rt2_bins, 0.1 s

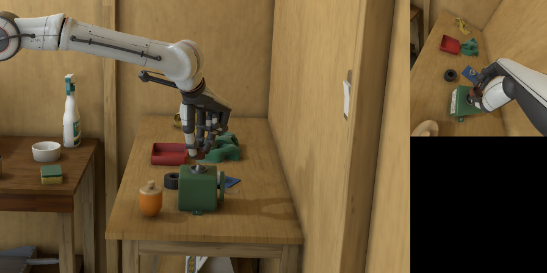R 713 35 155, 0 0 -100, 61 79 0, 29, tips 21 42 176, 34 92 178, 9 92 177, -14 59 80, -31 59 73. Camera 398 -1623 726, 19 93 -30, 98 -19 3

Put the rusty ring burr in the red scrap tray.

0 127 140 129 128 128 128 229 128 128 128 128 128 128 128 128 128 128 128 128 128 128 128
